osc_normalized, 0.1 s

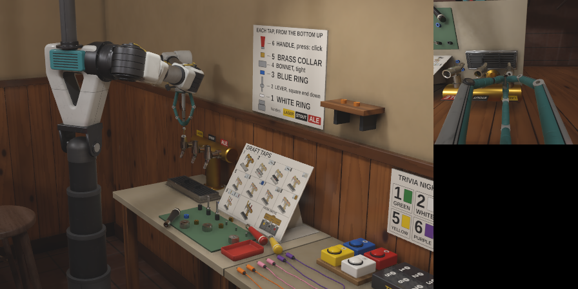R 699 -35 301, -3 -1 -100, 88 47 -3, 4, tips 0 -10 199, 7 4 200, -7 4 200. Base. Camera -1595 -1310 882, 87 42 -25, 43 -90 0

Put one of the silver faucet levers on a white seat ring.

[0.000, 0.003, 0.001, 0.000, 0.000, 0.000, 1.00, 0.000, 0.000, 0.000, 0.000, 0.000, 0.000, 0.000, 0.000, 0.000, 0.000, 0.000, 0.000]
